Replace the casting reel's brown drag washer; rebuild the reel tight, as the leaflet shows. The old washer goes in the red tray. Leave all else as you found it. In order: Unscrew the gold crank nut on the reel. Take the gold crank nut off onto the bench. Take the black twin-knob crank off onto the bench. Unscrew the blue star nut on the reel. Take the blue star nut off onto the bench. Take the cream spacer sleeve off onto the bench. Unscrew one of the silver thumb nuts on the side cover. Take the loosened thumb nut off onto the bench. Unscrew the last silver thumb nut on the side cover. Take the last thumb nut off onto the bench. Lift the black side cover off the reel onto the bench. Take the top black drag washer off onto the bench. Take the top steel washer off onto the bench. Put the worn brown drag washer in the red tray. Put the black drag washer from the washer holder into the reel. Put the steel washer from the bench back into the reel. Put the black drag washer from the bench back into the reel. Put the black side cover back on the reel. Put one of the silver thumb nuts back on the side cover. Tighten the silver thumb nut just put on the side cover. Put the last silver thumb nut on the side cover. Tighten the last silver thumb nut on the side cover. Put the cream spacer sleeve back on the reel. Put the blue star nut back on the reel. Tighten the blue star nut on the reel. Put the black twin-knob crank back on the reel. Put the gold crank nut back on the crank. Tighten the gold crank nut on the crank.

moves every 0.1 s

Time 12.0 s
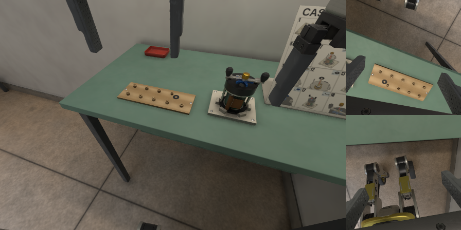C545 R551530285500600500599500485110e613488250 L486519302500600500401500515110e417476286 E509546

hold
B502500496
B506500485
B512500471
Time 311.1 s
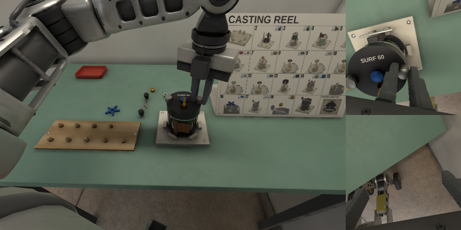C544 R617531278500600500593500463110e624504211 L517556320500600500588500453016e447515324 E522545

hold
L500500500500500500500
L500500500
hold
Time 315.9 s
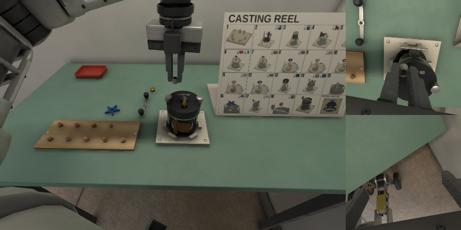C544 R617531278500600500593500463110e624504212 L502547329500600501599500485014e433510321 E522545

L514487457499490500500
L510496468499492500500
L506503480499495500500
L503503491
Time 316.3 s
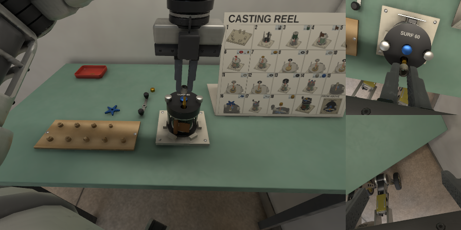C544 R617531278500600500593500463110e624504212 L507544315500600500600500497014e437507321 E522545

Le500496499
hold
hold
L500501500
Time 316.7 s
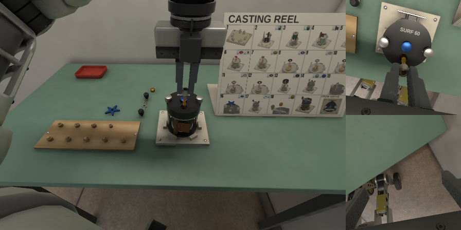C544 R617531278500600500593500463110e624504212 L507545314500600500600500497014e437506321 E522545

hold
hold
hold
L500505501
L500509501500501500500
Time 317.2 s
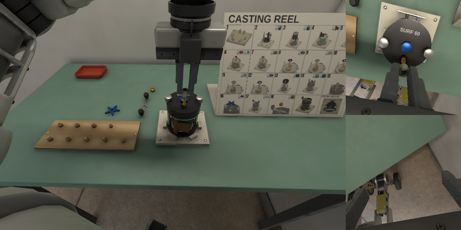C544 R617531278500600500593500463110e624504212 L507546314500600500600500497014e437506321 E522545

L500511501
L500510501
L500508500
L500505500
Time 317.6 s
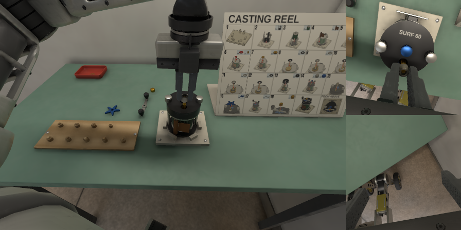C544 R617531278500600500593500463110e624504212 L507550315500600500600500496014e437508321 E522545

hold
L500501500
hold
hold
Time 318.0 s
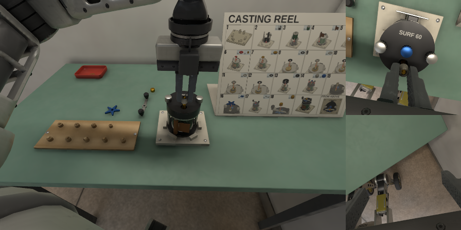C544 R617531278500600500593500463110e624504212 L507551315500600500600500496014e437509321 E522545

L500506500
L500511500
L500511500
L500508500
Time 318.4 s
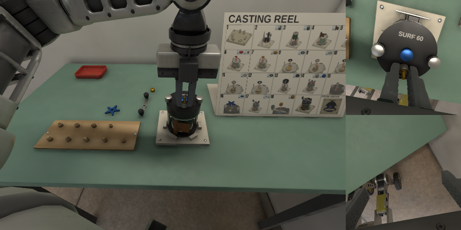C544 R617531278500600500593500463110e624504212 L507555314500600500600500496014e436511322 E522545

hold
hold
hold
L500502500
L500504500
